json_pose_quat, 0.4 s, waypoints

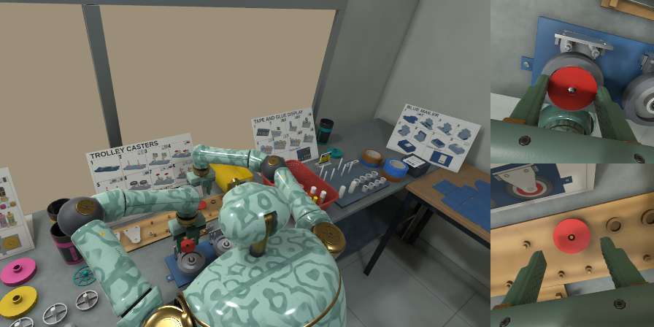R 656 -118 79, 1 0 -100, -1 -100 0, 63. L 418 52 110, 0 1 -100, -1 -100 -1, 53. Base. Camera -184 315 926, 64 -50 -58, -55 -83 10
{"right": {"position": [0.656, -0.118, 0.079], "rotation": [0.001, 1.000, -0.005, 0.005], "gripper": 0.063}, "left": {"position": [0.418, 0.052, 0.110], "rotation": [0.003, -1.000, 0.005, 0.003], "gripper": 0.053}, "base": [0.000, 0.000, 0.000]}

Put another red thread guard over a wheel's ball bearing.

{"right": {"position": [0.657, -0.118, 0.080], "rotation": [0.000, 1.000, -0.004, 0.002]}, "left": {"position": [0.394, 0.046, 0.093], "rotation": [0.000, -1.000, 0.005, 0.005], "gripper": 0.043}}
